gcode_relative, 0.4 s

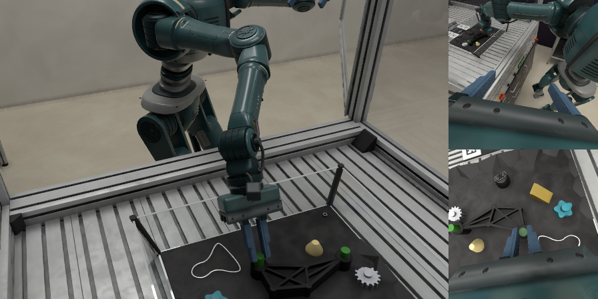R 495 -684 61, 36 -38 -85, -72 -69 0, 17. L 386 60 339, -29 -76 -58, -86 47 -18, 110. Camera 631 -1199 652, -31 77 -56, 93 38 0

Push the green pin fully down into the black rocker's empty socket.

T1 G91 G1 X-0.6 Y-0.5 Z-3.4 A0.0 B0.0 C0.0 S0.0
